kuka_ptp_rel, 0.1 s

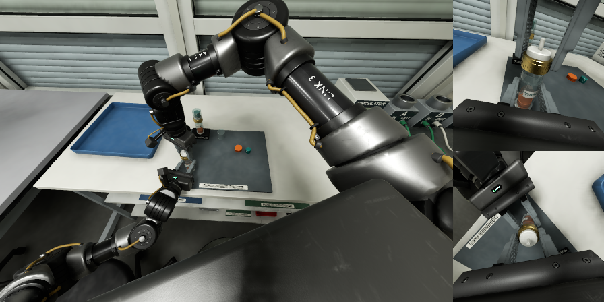R joints 106 -3 -112 90 -68 16 -123, 497 5 924, 0 -1 -100, 80 60 -1, 41. L joints 32 27 -87 117 43 -38 -157, 498 4 860, 81 -55 -20, -56 -83 0, 36. Torso joints 703. Head -20 53. Camera 119 -26 1391, 57 -21 -80, -35 -94 0

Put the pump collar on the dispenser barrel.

R: PTP_REL {A1 -0.30, A2 0.04, A3 -0.16, A4 0.01, A5 0.14, A6 -0.31, A7 -0.03}
R: GRIP(30.6)
L: GRIP(1.1)
